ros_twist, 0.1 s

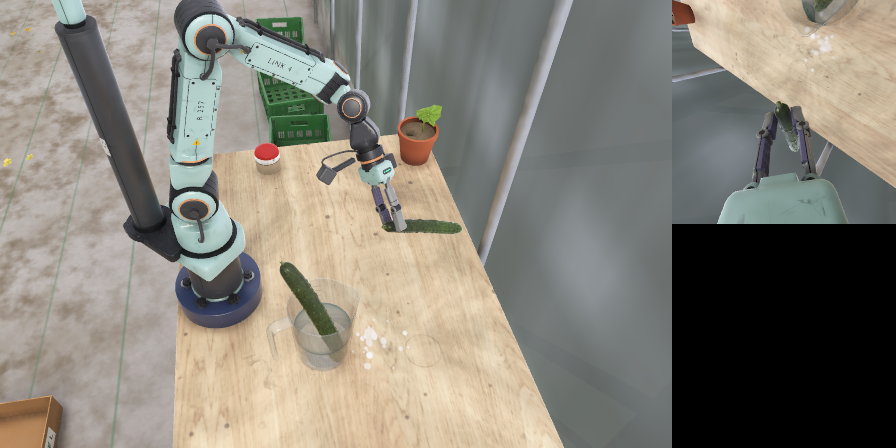R 169 -287 253, -20 -55 -81, 14 80 -58, 19. Camera -386 -562 920, 55 39 -74, 58 -82 0

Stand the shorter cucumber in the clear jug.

twist: {linear: {x: -0.080, y: -0.008, z: 0.082}, angular: {x: 0.15, y: 0.59, z: 0.32}}
gripper: {position: 0.014}
